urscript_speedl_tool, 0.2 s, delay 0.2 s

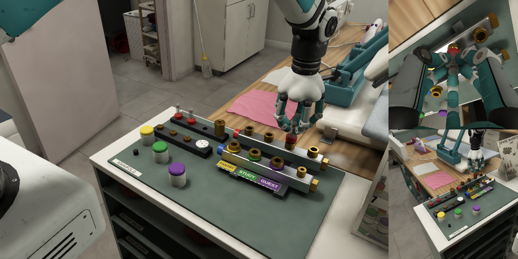R 241 411 610, 0 100 0, -54 0 -84, 21, tips 0 -18 145, 17 -6 145, 11 14 145, -11 15 145, -17 -6 145. Base. Camera 538, -2 56 83, 100 3 0

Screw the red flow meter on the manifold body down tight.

speedl(in_tool([0.000, 0.000, 0.000, -0.01, 0.01, -1.99]), a=5)
rq_move(216)
set_thumb([0.000, 0.000, 0.000])
set_index([-0.005, 0.003, 0.002])
set_middle([0.000, 0.000, 0.000])
set_ring([0.000, 0.000, 0.000])
set_little([0.000, 0.000, 0.000])
set_base([0.000, 0.000, 0.00])
